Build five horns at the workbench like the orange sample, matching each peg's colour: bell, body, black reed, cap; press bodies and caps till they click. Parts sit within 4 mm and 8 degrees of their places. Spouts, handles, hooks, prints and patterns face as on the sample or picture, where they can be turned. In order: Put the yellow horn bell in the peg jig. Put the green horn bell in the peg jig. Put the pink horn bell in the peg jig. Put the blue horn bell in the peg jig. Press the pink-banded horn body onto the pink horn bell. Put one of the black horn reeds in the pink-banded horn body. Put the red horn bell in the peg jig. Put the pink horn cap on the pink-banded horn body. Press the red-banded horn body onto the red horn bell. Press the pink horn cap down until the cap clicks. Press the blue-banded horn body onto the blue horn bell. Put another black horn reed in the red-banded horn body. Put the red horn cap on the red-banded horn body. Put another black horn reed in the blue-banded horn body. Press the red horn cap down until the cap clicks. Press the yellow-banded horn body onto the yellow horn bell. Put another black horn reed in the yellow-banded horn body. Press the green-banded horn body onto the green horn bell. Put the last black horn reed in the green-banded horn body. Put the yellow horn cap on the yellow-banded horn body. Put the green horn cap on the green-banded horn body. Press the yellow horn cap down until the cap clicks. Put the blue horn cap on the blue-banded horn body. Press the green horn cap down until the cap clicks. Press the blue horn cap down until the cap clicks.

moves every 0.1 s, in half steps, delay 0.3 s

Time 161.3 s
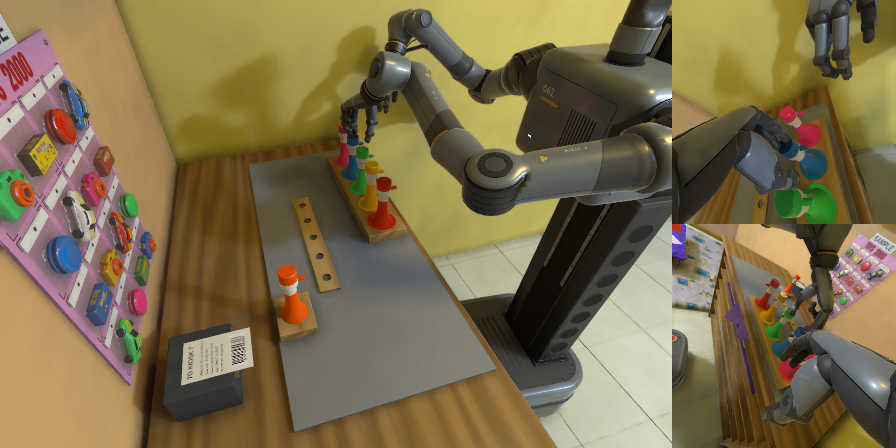C541 R541607520499600500450500414070t517504623i528590625m506590625r487540567e625606549 L515613475500600500563500423045t517482624i526421626m506421626r487460567e565586375

R513478500 L548442509t500509500i501492500m500492500e495456494
R504494500 L555452510t500514500i501486500m500487500e494448489
L548466509e497458490
L535478506e498482501
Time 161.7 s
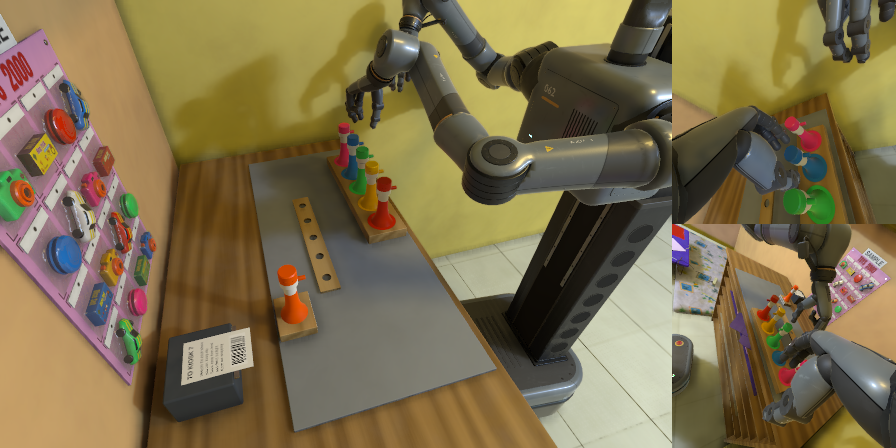C541 R549594520499600500450500414070t517504623i528590625m506590625r487540567e628600551 L521601476500600500563500423044t517483624i526423625m506422625r487460567e564579374

L517490502e499496503
L507498501
hold
hold
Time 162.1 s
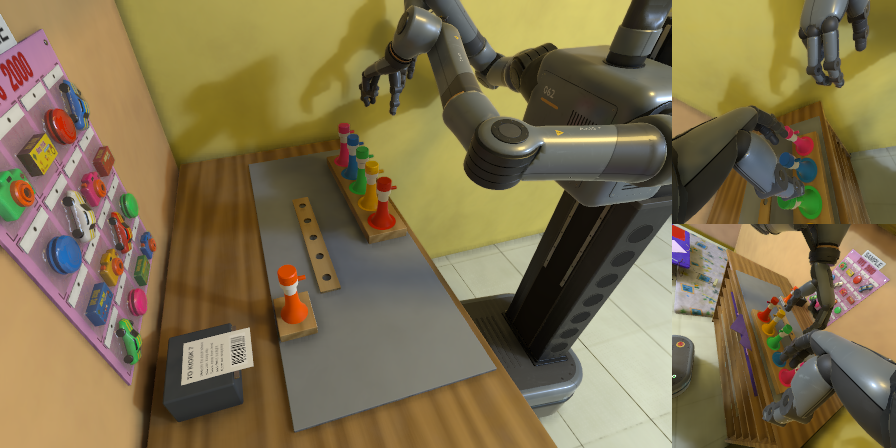C541 R549594520500600500450500414070t517504623i528590625m506590625r487540567e627600552 L530594478500600500563500423069t517496624i527410625m506411625r487460567e564574373

hold
hold
hold
hold
